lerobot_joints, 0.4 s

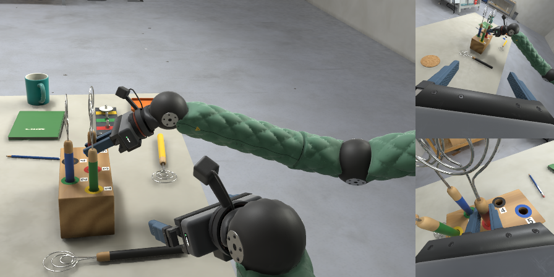R joints 59 3 -51 73 -143 49 10, 1016 228 161, 65 58 -49, 66 -75 0, 19. L joints -8 41 43 144 -103 77 5, 517 458 305, 83 -40 -40, -38 -92 13, 110. Torso joints 638. Camera 82 1008 750, 55 -72 -42, -78 -62 5
{"right_j1.pos": 58.6, "right_j2.pos": 3.3, "right_j3.pos": -50.6, "right_j4.pos": 72.6, "right_j5.pos": -143.4, "right_j6.pos": 49.5, "right_j7.pos": 10.0, "right_grip.pos": 17, "left_j1.pos": -7.8, "left_j2.pos": 40.7, "left_j3.pos": 43.4, "left_j4.pos": 143.8, "left_j5.pos": -103.0, "left_j6.pos": 77.3, "left_j7.pos": 5.3, "left_grip.pos": 100, "t1.pos": 638.1}

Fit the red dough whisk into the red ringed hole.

{"right_j1.pos": 58.7, "right_j2.pos": 3.3, "right_j3.pos": -50.8, "right_j4.pos": 72.5, "right_j5.pos": -143.6, "right_j6.pos": 49.7, "right_j7.pos": 9.9, "right_grip.pos": 42, "left_j1.pos": -7.8, "left_j2.pos": 40.7, "left_j3.pos": 43.4, "left_j4.pos": 143.7, "left_j5.pos": -103.1, "left_j6.pos": 77.3, "left_j7.pos": 5.3, "left_grip.pos": 100, "t1.pos": 637.9}
